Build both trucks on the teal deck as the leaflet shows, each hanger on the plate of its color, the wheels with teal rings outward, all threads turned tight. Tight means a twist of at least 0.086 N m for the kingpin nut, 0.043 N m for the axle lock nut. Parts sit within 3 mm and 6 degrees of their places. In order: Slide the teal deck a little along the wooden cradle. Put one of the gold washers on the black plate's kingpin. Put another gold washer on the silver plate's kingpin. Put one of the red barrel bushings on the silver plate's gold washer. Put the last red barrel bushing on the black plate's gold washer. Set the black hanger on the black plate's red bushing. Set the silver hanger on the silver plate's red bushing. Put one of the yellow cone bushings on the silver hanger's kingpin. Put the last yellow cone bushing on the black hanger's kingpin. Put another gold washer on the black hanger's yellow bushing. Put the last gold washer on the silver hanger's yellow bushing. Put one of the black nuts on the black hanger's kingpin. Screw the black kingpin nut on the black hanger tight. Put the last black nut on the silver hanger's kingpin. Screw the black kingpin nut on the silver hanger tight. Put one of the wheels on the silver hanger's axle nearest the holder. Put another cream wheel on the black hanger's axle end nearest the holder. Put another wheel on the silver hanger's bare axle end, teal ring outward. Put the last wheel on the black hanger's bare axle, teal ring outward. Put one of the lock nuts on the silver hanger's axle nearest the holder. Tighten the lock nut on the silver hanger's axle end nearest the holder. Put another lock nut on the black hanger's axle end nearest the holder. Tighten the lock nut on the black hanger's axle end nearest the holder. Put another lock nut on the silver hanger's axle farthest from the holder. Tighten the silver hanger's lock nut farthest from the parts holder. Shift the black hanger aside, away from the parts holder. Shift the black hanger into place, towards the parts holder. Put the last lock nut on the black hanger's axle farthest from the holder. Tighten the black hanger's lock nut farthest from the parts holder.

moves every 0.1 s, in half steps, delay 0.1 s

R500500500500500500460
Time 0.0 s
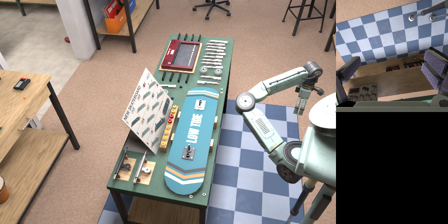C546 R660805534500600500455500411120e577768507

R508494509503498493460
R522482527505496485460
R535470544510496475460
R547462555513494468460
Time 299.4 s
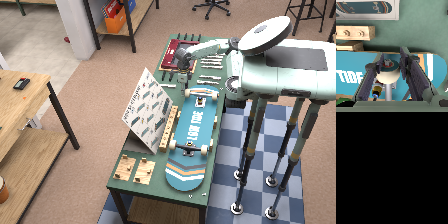C546 R504814585497599490523511597038e583773634

hold
hold
R501480502
R501460502
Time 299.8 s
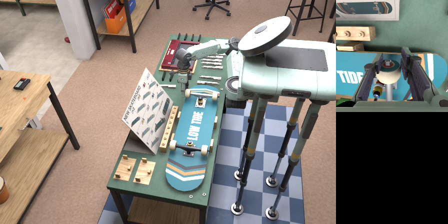C546 R504814585497599490524511597038e583773634

R503444498502494499500
R504442488503486501483
R506452475501476502500
R505466464501468502500
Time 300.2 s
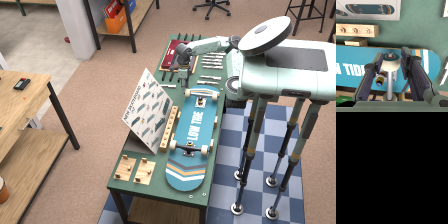C546 R505803584497600490519510598038e582768633

R507478458501464502500
R505486456502464503500
R506494454502464503500
R507500455502464503500
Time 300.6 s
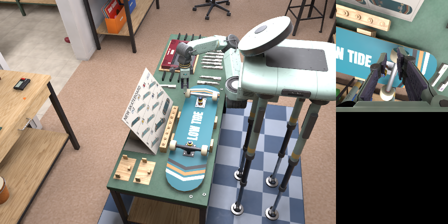C546 R506798576498600491495509600022e576767632

R505504456501464502500
R505508456501462502500
R505512456501462502500
R505516456501464502500
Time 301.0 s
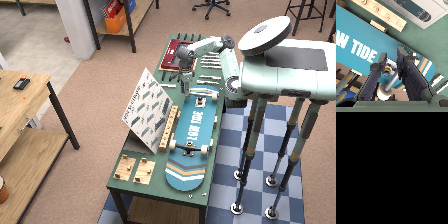C546 R507798566498600492469507595022e568767632

R505516464501470502500
R505512471501478502500
R504508483501486502500
hold
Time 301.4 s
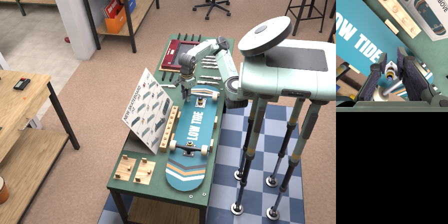C546 R509802559498600493449505586022e561769632

R500500500
hold
hold
B499503500
B497508500
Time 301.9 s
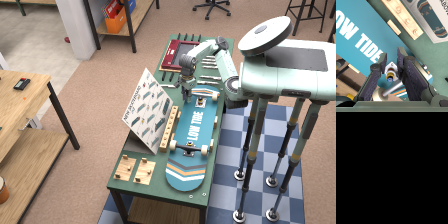C546 R509802558498600493447505584022e560769632

B496514500
B494520500
B492526500
B491531500
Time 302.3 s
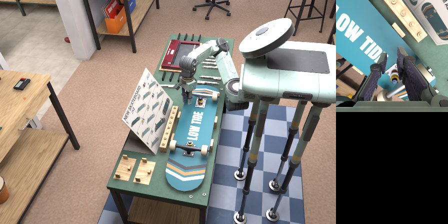C546 R509802553498600493447505585022e560769626

B490534500
B489538500
B488541500
B488543500
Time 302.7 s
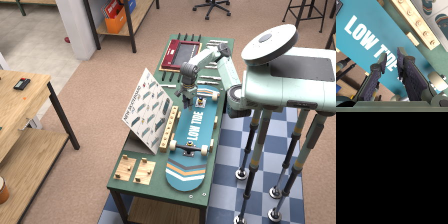C546 R510802538498600493447505585022e561769612

B487543500
B487544500
B487543500
B488542500
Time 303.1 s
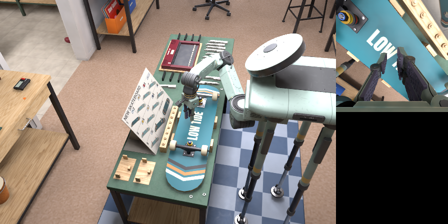C546 R511802520498600493447505585022e562769593

B489540500
B490536500
B491531500
B492527500
